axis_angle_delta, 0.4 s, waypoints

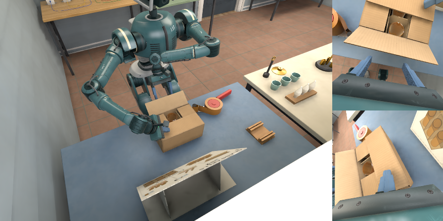R 515 -250 133, -3 67 -74, 89 -32 -33, 0. L 308 -132 149, 42 -6 -91, -13 -99 0, 85. Base. Camera 983 -549 891, -57 36 -74, 56 83 -2

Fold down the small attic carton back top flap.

right position: -0.1 0.0 -0.5; rotation: -0.38 0.79 0.48 0.6
left position: 4.3 -0.5 1.4; rotation: 0.33 0.24 -0.91 0.7
base: 0.0 0.0 0.0
